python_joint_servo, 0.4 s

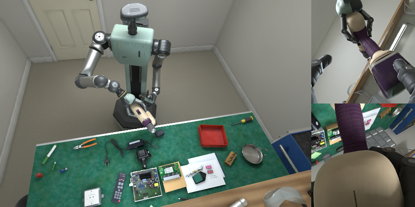R joints 65 16 -44 101 -68 -24 32, 600 135 1133, 39 77 -51, -56 63 53, 40, tips 0 -34 144, 23 17 145, 0 23 147, -23 30 147. L joints -31 -5 2 113 -25 46 -2, 441 153 993, 75 -19 64, 59 -26 -77, 96, tips 0 58 145, 23 -101 131, 0 -56 147, -23 -96 135. Torso joints 724. Camera 1168 194 2083, -56 3 -83, -8 99 9
right.servo_j([1.135, 0.276, -0.762, 1.755, -1.193, -0.414, 0.551])
right.gripper.move(0.040)
right.move_thumb(0.000, -0.034, 0.144)
right.move_index(0.023, 0.017, 0.145)
right.move_middle(0.000, 0.023, 0.147)
right.move_ring(-0.023, 0.030, 0.147)
left.servo_j([-0.545, -0.092, 0.042, 1.973, -0.428, 0.809, -0.041])
left.gripper.move(0.096)
left.move_thumb(0.000, 0.058, 0.145)
left.move_index(0.023, -0.101, 0.131)
left.move_middle(0.000, -0.056, 0.147)
left.move_ring(-0.023, -0.096, 0.135)
torso.move(0.724)

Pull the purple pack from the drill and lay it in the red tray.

right.servo_j([1.093, 0.320, -0.716, 1.869, -1.211, -0.323, 0.563])
right.gripper.move(0.025)
right.move_thumb(0.000, 0.015, 0.118)
right.move_index(0.023, -0.008, 0.133)
right.move_middle(0.000, -0.006, 0.134)
right.move_ring(-0.023, 0.000, 0.135)
left.servo_j([-0.501, -0.155, 0.100, 1.757, -0.450, 1.102, 0.122])
left.gripper.move(0.097)
left.move_index(0.023, -0.103, 0.129)
left.move_ring(-0.023, -0.100, 0.131)
